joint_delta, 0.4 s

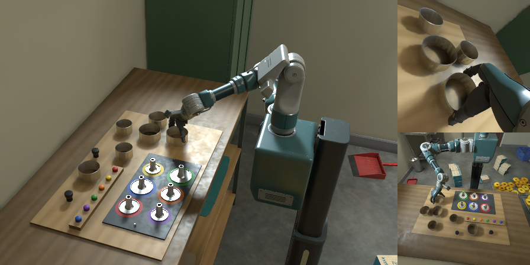R joints 85 76 -102 115 -137 76 -84, 494 -375 49, -1 0 -100, 69 -72 0, 96, tips 15 -12 123, 24 106 124, 7 106 125, -10 40 66, -22 39 60. Torso joints 694. Base. Camera 20 1081 1135, 21 -79 -58, -96 -28 4

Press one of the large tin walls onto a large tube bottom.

R496497499497496496504497t500509501i500492501m500495500r500500500l500500500
